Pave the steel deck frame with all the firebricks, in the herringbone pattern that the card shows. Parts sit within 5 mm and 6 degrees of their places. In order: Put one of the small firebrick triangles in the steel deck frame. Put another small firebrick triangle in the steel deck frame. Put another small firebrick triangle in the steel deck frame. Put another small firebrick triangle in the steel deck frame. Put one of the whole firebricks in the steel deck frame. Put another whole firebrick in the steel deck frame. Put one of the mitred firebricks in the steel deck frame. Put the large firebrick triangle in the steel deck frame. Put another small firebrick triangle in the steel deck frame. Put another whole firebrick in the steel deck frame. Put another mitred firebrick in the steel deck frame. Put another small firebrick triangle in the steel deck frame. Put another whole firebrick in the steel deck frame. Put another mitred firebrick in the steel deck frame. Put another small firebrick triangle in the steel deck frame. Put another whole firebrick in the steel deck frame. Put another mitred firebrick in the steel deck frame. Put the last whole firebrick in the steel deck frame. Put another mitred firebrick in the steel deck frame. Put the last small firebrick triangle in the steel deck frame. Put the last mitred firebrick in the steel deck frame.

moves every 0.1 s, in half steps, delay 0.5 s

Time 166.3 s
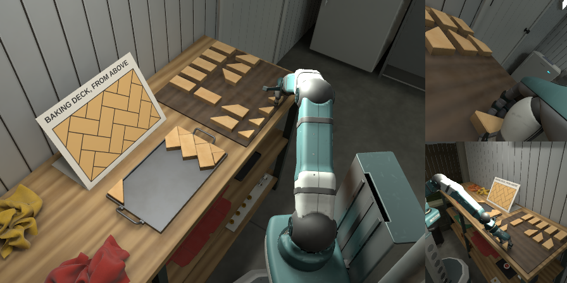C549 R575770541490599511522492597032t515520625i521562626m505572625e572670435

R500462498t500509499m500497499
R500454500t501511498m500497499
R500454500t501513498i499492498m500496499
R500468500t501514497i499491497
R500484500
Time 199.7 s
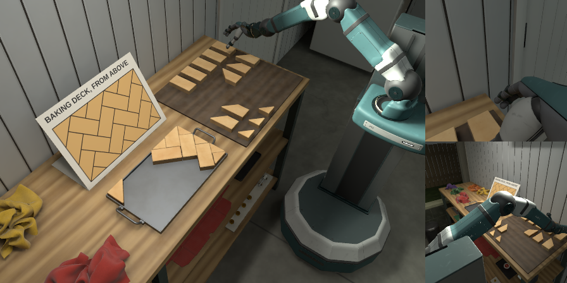C549 R526758628432573499493495600083t516498625i521595626m504596626e617672550

R500528502501492486500
R498510504504484474500
R498502506505476462500t498501500
R497498510508468456500
R497496510510462455500t497501500
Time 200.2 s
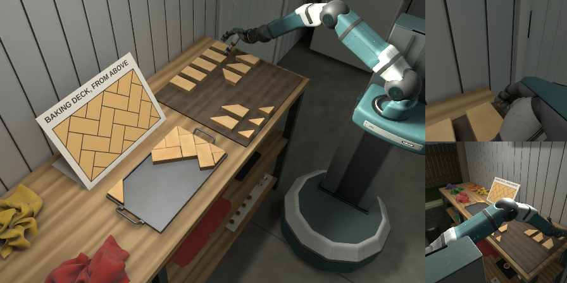C549 R524769630433574498492495600083t516498625i521595626m504596626e614680553

R497496510514458457500t498501500i501500500
R497496510517456461500i501499500
R497498508519454465500t499501500
R496500502521452468500
R494500498522452472500
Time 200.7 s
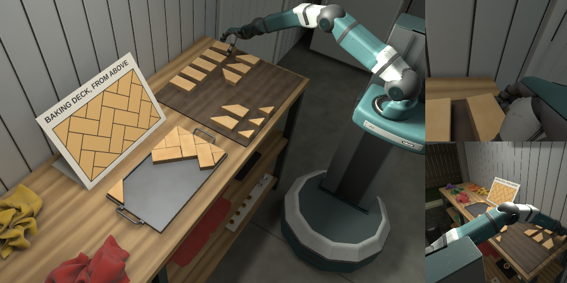C549 R525772631459591491471496596084t516497624i521596625m504596626e613685554

R492500495526452474500
R495500494528452476500t499502500
R497502494526458482500i500499500
R496500496519468488500t500501500
R498500498t500501500
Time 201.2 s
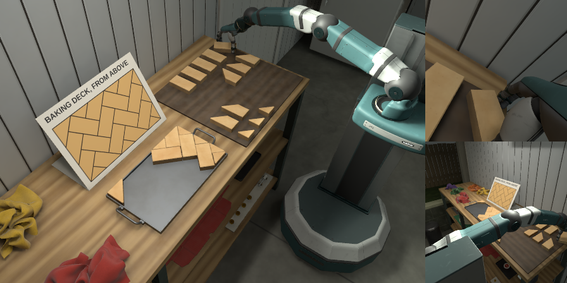C549 R525772634496600498433499574084t515497624i521596625m504596626e611695556

R500500500496504502500
R500500502489518507500
R500498502487522509500
R502500502489516507500t500499500
hold
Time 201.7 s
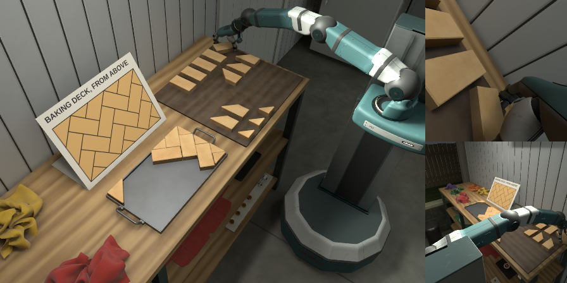C549 R525772633510598520411499546083t515498624i521596625m504596626e609696555

R500500500498502500500
hold
hold
hold
R502498500498508506500t501511500i500494500m500489500
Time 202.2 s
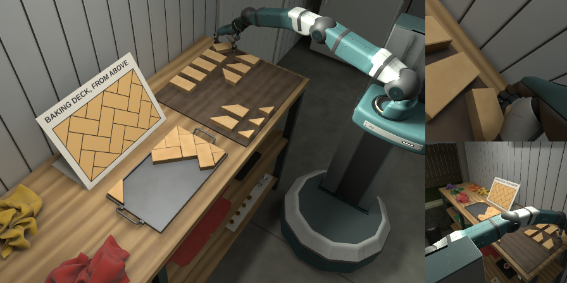C549 R525772634506599511418499557082t515498624i521595625m504596626e609698555

R502498500493518511500
R502498502489528517500t500505500i500495500m500495500
R502502502484536523500t500503500i500495500m500497500
R504500502482540527500t500504500i500497500
R504500500480542528500t500512500i500493500m500495499
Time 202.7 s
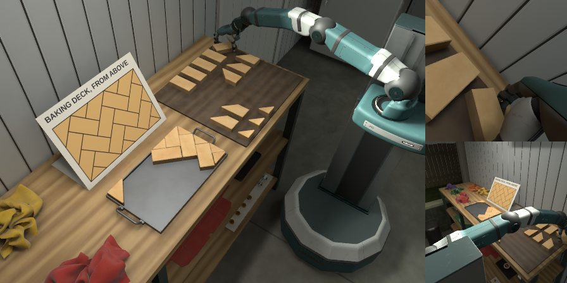C549 R525772633506599510418499558082t515498624i521595625m504596626e609698555

R504500500480542528500t500504500i500497500m500498499
R504502500482538529500t500498500i500499500m500501500
R504502500486530523500t500495500
R502502500489520515500
R502500500493510507500
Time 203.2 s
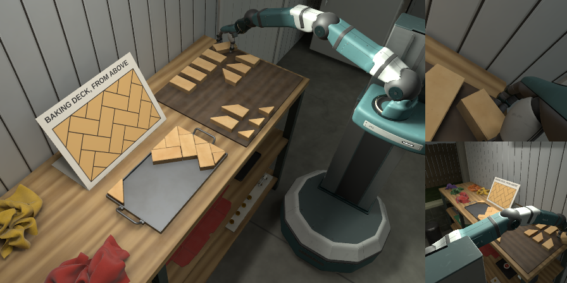C549 R525772633487599497440494580062t515509624i521587625m504585626e611693555

hold
hold
R500500500
Rt500505500i500495500m500495500
hold
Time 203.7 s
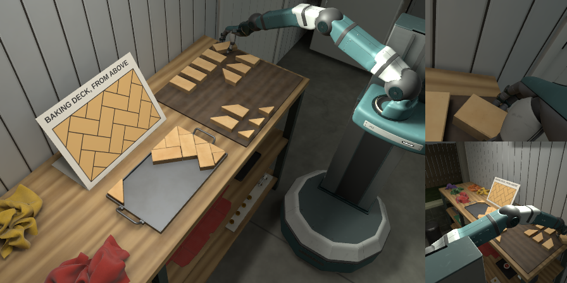C549 R524772633465593491465497594061t515509624i521584625m504585625e612689555

Rt500505500i500495500m500495500
Rt500504500i500495500m500495500
Rt500504500i500499500m500495500
Rt500500499m500499500
Rt500509499i500494499m500498499
Rt501518497i500488498m500495498
Rt502524496i500484498m500492498
